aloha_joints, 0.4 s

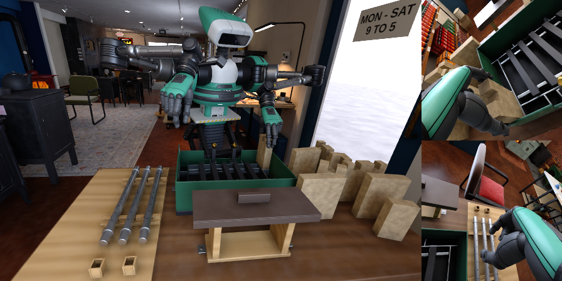R joints 143 73 -123 124 -111 94 -88, 459 -333 284, 1 0 -100, 70 -71 1, 20, tips 15 23 124, 15 71 126, 7 43 74, -10 40 66, -22 39 59. L joints 103 45 -103 134 50 -73 81, 403 48 154, -1 3 -100, -96 27 2, 91, tips 15 5 124, 24 -103 125, 6 -99 126, -10 -40 65, -21 -39 59. Torso joints 246. Base. Camera 996 -485 455, -84 39 -38, 41 91 4
[1.790, 0.789, -1.800, 2.338, 0.875, -1.283, 1.414, 0.95, 0.015, 0.005, 0.124, 0.024, -0.103, 0.125, 0.006, -0.099, 0.126, -0.010, -0.040, 0.065, -0.021, -0.039, 0.059, 2.492, 1.268, -2.154, 2.170, -1.940, 1.635, -1.539, 0.21, 0.015, 0.023, 0.124, 0.015, 0.071, 0.126, 0.007, 0.043, 0.074, -0.010, 0.040, 0.066, -0.022, 0.039, 0.059, 0.246, 0.000, 0.000, 0.000]

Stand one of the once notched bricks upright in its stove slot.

[1.817, 0.796, -1.765, 2.346, 0.930, -1.302, 1.394, 0.92, 0.015, 0.003, 0.124, 0.023, -0.101, 0.126, 0.006, -0.097, 0.126, -0.010, -0.041, 0.065, -0.021, -0.039, 0.059, 2.493, 1.269, -2.154, 2.171, -1.940, 1.636, -1.539, 0.21, 0.015, 0.023, 0.124, 0.015, 0.072, 0.125, 0.007, 0.044, 0.074, -0.010, 0.040, 0.065, -0.022, 0.039, 0.059, 0.246, 0.000, 0.000, 0.000]
